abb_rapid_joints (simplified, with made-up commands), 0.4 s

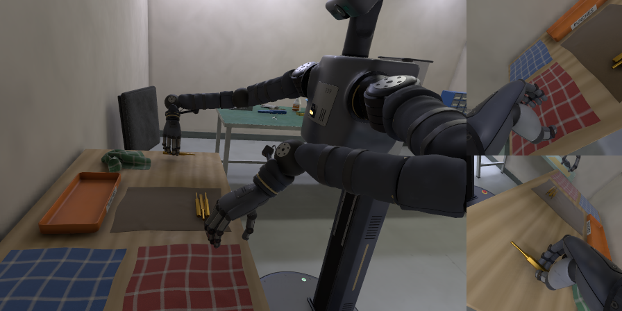R joints 53 49 -51 53 103 -88 -98, 546 -395 833, 0 0 -100, -5 100 0, 8, tips 16 35 124, 21 59 125, 5 56 125, -13 53 122, -28 54 109. L joints 61 77 -86 138 32 -65 74, 413 266 892, 0 0 -100, -100 0 0, 52, tips 15 -14 124, 21 -81 125, 4 -81 125, -12 -81 122, -27 -83 109. Torso joints 697. Base. Camera 529 770 1279, -19 -91 -36, -98 17 9
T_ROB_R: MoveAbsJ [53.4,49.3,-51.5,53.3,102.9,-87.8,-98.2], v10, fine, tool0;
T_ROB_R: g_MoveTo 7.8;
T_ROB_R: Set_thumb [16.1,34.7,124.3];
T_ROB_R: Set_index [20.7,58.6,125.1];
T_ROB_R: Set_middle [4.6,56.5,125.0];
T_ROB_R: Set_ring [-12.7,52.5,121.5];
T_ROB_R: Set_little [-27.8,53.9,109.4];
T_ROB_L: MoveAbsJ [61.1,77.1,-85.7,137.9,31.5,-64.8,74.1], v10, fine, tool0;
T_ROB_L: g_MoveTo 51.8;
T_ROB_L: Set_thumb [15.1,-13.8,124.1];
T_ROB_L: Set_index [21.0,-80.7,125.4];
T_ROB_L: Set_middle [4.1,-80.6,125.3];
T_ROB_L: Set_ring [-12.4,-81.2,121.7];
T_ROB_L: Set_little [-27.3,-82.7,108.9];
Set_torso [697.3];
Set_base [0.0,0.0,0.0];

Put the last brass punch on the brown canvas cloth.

T_ROB_R: MoveAbsJ [48.1,57.5,-50.9,76.9,104.2,-73.7,-72.5], v300, fine, tool0;
T_ROB_R: g_MoveTo 0.0;
T_ROB_R: Set_thumb [16.1,55.7,116.3];
T_ROB_R: Set_index [20.2,47.2,120.7];
T_ROB_R: Set_middle [4.5,51.6,122.7];
T_ROB_R: Set_ring [-11.8,50.0,120.4];
T_ROB_R: Set_little [-27.7,53.9,109.4];
T_ROB_L: MoveAbsJ [61.0,77.1,-85.8,137.7,31.4,-64.6,74.1], v10, fine, tool0;
T_ROB_L: g_MoveTo 51.6;
T_ROB_L: Set_thumb [15.2,-13.5,124.1];
T_ROB_L: Set_index [20.9,-80.2,124.6];
T_ROB_L: Set_middle [4.1,-80.5,125.4];
T_ROB_L: Set_ring [-12.4,-81.2,121.6];
Set_torso [698.2];
